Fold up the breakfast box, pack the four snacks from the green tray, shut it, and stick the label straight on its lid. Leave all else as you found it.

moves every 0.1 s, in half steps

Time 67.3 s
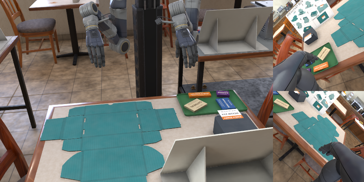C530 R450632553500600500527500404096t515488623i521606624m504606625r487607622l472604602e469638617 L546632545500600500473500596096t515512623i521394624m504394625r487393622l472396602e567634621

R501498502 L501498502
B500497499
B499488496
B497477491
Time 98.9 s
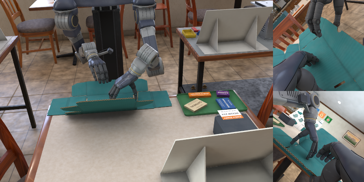C530 R454656542522579442528438427051t514513624i521579625m504579625r487580622l472582609e409667654 L478665520503600498600497509089t515506624i521401626m504402625r487400622l472400605e516656579

Rt500509500e467516477
R498498496503500501500t500502500i500506500m500507500r500507500l500506500e470518466 Lm499491501
R500494491509504504500t501491501i500515500m500515500r500515500l501511499e477528435
R501492486516506505500t501489500l501510498e482534403
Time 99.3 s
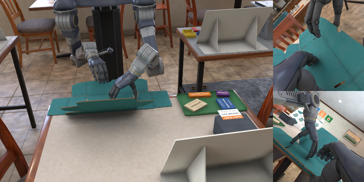C530 R454655542521580444528441425061t514510625i521585625m504585625r487586622l472588609e402671646 L478665520503600498600497509089t515506624i521401626m504402626r487400622l472400605e516656579

R501492481519508506500t501490500m500509500 L498522501m499490501
R499494482520508507500t500494500l500504499
R499496480523506508500l500501500
R501498477525506509500l500501500 Lm498490500
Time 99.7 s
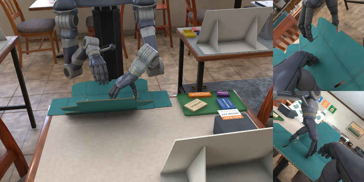C530 R454654538515588456526453416085t515494624i521594625m504594625r487594622l473595607e395676617 L479665520503600498600497509089t515506624i521401626m504402626r487400622l472400605e516656579

R501500472528508510500t500505501l500501500
R501504468533508510500t500508501 Lm498489500
R502510465537508510500t500509501
R502518465537510510500t501511501
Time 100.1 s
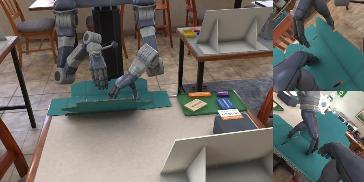C530 R454655534506597477524476406087t514492623i521594625m504594625r487595622l473595607e394668586 L478665519503600498600497509090t515506624i521401626m503401625r487400622l472400605e516656579

R502528470536510508500t501512502
R501538481533506507500t501511501 Lm501491501
R498538492531504506500t500509501
R496534493528500505500t500508501
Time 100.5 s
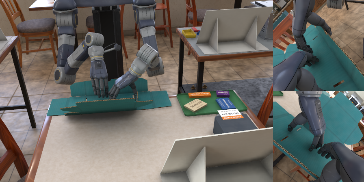C530 R455661531500600501519501402079t516501624i521594625m504594625r487595622l473595607e397664577 L479665519503600498600497509090t515506624i521401626m503400625r487400622l472400605e516656579

R495530496521494505500
R495530498511492503500
R492528498504486503500t500504501
R486520496502476499500t500502501
